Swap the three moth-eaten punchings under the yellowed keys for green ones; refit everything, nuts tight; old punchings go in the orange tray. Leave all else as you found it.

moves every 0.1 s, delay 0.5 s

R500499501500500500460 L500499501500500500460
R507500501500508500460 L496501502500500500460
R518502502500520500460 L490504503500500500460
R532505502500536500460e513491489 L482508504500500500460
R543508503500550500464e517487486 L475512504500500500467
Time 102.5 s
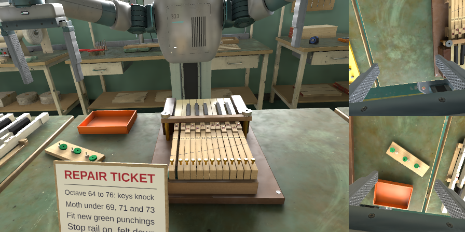C527 R422542388500600500400500505128e381487462 L591530385500600500400500506128e646475449

R551509503499559500500e521485483 L468515504
R556510503499564500500e524486481 L463518505
R557510503499566500500e527487479 L460520506
R558510503500567499500e529487478 L458520506
R558510504500568499500 L458521507
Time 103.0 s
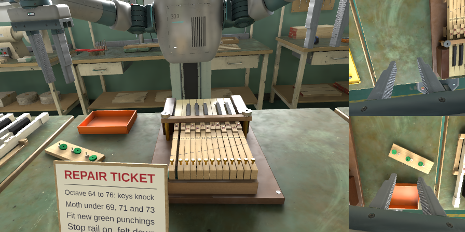C527 R430543388500600500406500534040e383485459 L587532386500600500400500506040e644475448

R558510504500568499500 L458522507
R558510504500568499500 L459524506
R559511503499569499500e540485477 L461527506
R558512503499570500500e542484478 L463531505
R556514503500570500500e544484479 L468533505
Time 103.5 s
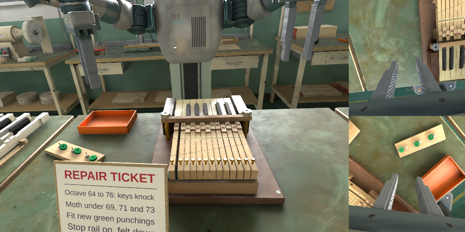C527 R451547390500600500464500593040e393479453 L572539387500600500400500506040e637476442

R553517504500571500500e543487480 L472535505
R547522503499570499500e541490482 L478533504
R541525503499569499500e538493484 L483531503
R533526503499563499500e533496486 L487526503
R527524502500555499500e529498488 L490522502
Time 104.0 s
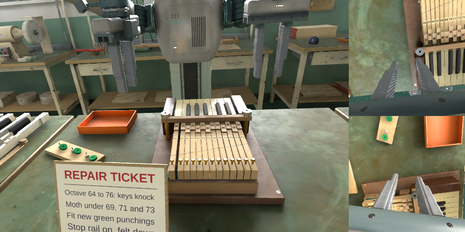C527 R473552391499600500552500586040e408473445 L557550388500600500400500506040e628479435

R519519502500542500500e522500490 L493516502
R513513501500530500500e517500493 L495511502
R507507502e510501495
R504503502499509500500e505502497
Re502502498
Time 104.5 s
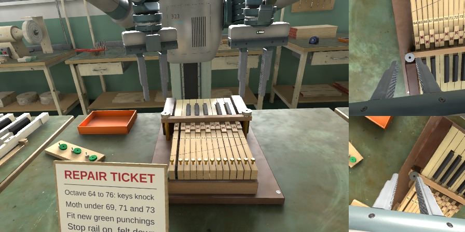C527 R489561392500600500599500516040e422469440 L550562388500600500400500506040e623484430

hold
hold
hold
hold
R499499501
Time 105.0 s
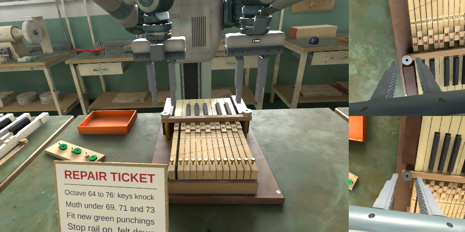C527 R492565393500600500599500489040e426468439 L549565389500600500400500506040e623485430

hold
R499498502 L499498502
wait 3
R500510501 L500511501
R500521500500500499500 L500522501499500500500e498510496
R500529500 L500529501
R500528500 L500527500
R500519501 L500518501
L500510501
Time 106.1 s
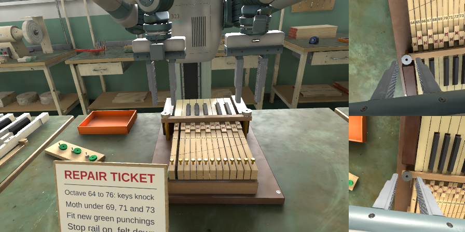C527 R492565393500600500599500489040e426468439 L549565389500600500400500506040e623485430

hold
hold
hold
hold
R499499501500500500460 L500499501500500500460
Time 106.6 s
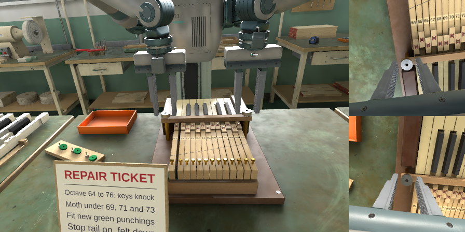C527 R492574393500600500599500489040e426473436 L549574389500600500400500506040e623489428

hold
hold
R500499501
hold
hold
R500499501500478500500 L500499501500477500500
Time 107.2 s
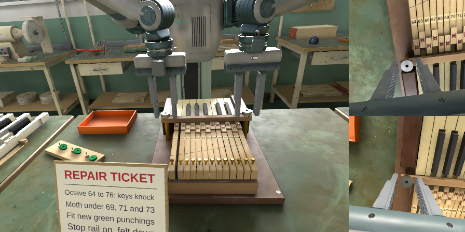C527 R492574393500600500599500489026e426473436 L549575389500600500400500506026e623490428

R500499501500456500500 L500499501500453500500e495493500
R500499501500437500500 L500499501500432500500
R500499501500430500500e492518496 L500498501500424500500
R500499501500428500500 L500498501500421500500
R500499501500427500500 L500498501500420500500e493488501
R500499501500426500500 L500498501500420500500
R500499501500426500500 L500498501500420501500
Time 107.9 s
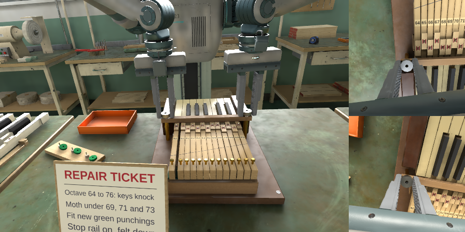C527 R492574393500600500599500513026e425476436 L549575389500600500402500480025e622488429

R500499501500426500500e495518496 L500498501500419501500e492486502
R500499501500425500500 L500498501500418501500
R500499501500423500500 L500498501500417500500
R500499501500423500500e497516496 L500498501500416500500e489483502
R500499501500422500500 L500498501500416500500
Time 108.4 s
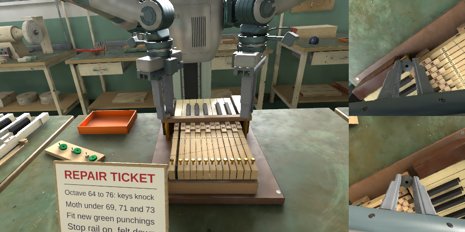C527 R492574393500600500547500588026e422482434 L549575389500600500467500405025e620483429

R500499501500422500500 L500498501500416500500
R500499501500422500500e498514497 L500498501500416500500e486481503
R500499501500423500500 L500498501500416500500
R500499501500423500500 L500498502500415500500
R500499501500423500500e499512498 L500498502500415500500e481479505
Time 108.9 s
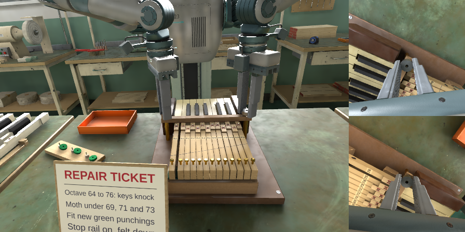C527 R492574393500600500451500587026e420488433 L549575389500600500568500427025e617476430

R500499502500422500500 L500498502500415500500
R500499501500422500500 L500498502500416500500
R500499501500436500500 L500498501500416500500
R500499501500458500500 L500498501500416500500e473476507
L500498501500431500500
